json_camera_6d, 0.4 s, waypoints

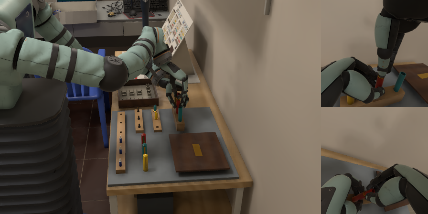R 58 -42 1217, 0 87 49, 80 29 -52, 2, tips 12 33 104, 20 47 105, 5 46 105. L 60 -6 1239, 7 90 -44, -100 5 -7, 7, tips 13 -29 103, 21 -47 106, 5 -49 105. Base. Camera 661, 0 -88 -48
{"right": {"position": [0.058, -0.042, 1.217], "rotation": [0.597, -0.391, 0.701, 0.802, 0.289, -0.522], "gripper": 0.002, "thumb": [0.012, 0.033, 0.104], "index": [0.020, 0.047, 0.105], "middle": [0.005, 0.046, 0.105]}, "left": {"position": [0.060, -0.006, 1.239], "rotation": [0.047, -0.441, -0.896, -0.996, 0.045, -0.075], "gripper": 0.007, "thumb": [0.013, -0.029, 0.103], "index": [0.021, -0.047, 0.106], "middle": [0.005, -0.049, 0.105]}, "base": [0.000, 0.000, 0.000]}

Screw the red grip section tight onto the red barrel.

{"right": {"position": [0.058, -0.042, 1.215], "rotation": [0.600, -0.384, 0.701, 0.800, 0.288, -0.527], "gripper": 0.000, "thumb": [0.015, 0.039, 0.102], "index": [0.019, 0.043, 0.103], "middle": [0.005, 0.045, 0.104]}, "left": {"position": [0.060, -0.006, 1.238], "rotation": [0.047, -0.440, -0.897, -0.996, 0.045, -0.075], "gripper": 0.000, "thumb": [0.014, -0.037, 0.101], "index": [0.019, -0.042, 0.104], "middle": [0.005, -0.045, 0.103]}, "base": [0.000, 0.000, 0.000]}
